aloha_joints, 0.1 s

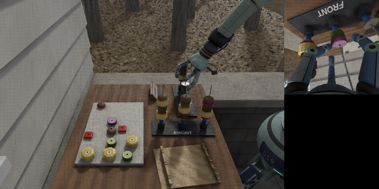R joints 78 21 121 70 38 -154, 190 -450 110, 49 -19 -85, 83 38 40, 57, tips 0 -8 147, 55 32 147, -33 19 147. Torso joints 211. Base. Camera 724 314 656, -31 -76 -57, -92 38 -1
[1.353, 0.367, 2.110, 1.224, 0.664, -2.689, 0.40, 0.000, -0.008, 0.147, 0.055, 0.032, 0.147, -0.033, 0.019, 0.147, 0.211, 0.000, 0.000, 0.000]

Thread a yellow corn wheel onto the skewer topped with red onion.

[1.376, 0.359, 2.128, 1.223, 0.674, -2.711, 0.40, 0.000, -0.008, 0.147, 0.055, 0.032, 0.147, -0.033, 0.019, 0.147, 0.211, 0.000, 0.000, 0.000]
